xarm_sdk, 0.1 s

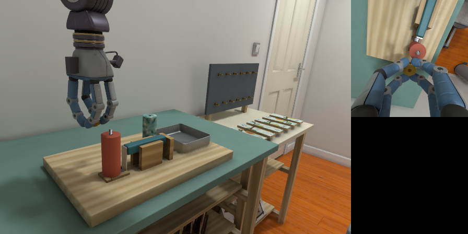R 599 -580 178, 0 1 -100, -30 95 1, 2, tips 20 -7 146, 18 11 145, -18 7 145, -18 -7 145. Base. Camera 809 -100 347, -66 -69 -29, -73 68 6
arm.set_servo_cartesian([599.2, -579.6, 178.4, 179.6, 0.1, -162.3])
arm.set_gripper_position(13)
arm.move_thumb(19.6, -7.2, 145.7)
arm.move_index(18.4, 10.8, 145.3)
arm.move_middle(-18.4, 6.6, 145.3)
arm.move_ring(-18.4, -6.5, 145.0)
base.move(0.0, 0.0, 0.0)

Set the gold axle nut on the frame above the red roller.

arm.set_servo_cartesian([593.7, -578.2, 178.4, 179.6, 0.1, -162.3])
arm.set_gripper_position(0)
arm.move_thumb(18.6, -1.1, 142.7)
arm.move_index(18.4, 1.8, 141.3)
arm.move_middle(-18.4, -2.5, 141.2)
arm.move_ring(-18.4, 3.0, 140.5)
